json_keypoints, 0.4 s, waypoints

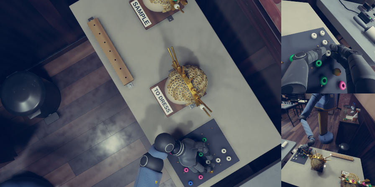R 425 -1020 29, -33 -72 -61, -94 16 31, 11, tips 0 -17 176, 15 14 176, -15 19 178. Base. Camera 575 -757 1520, 9 1 -100, -2 -100 -1
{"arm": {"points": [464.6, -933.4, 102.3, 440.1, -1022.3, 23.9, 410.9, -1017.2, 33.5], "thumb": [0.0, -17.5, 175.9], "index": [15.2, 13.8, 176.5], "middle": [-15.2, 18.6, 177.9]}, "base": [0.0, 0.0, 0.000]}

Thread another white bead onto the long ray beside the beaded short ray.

{"arm": {"points": [473.0, -921.5, 174.8, 455.3, -1011.0, 96.3, 436.0, -1009.2, 101.2], "thumb": [0.0, -15.0, 175.0], "index": [15.2, 13.3, 176.2], "middle": [-15.2, 13.7, 176.3]}, "base": [-0.2, -0.1, 0.001]}
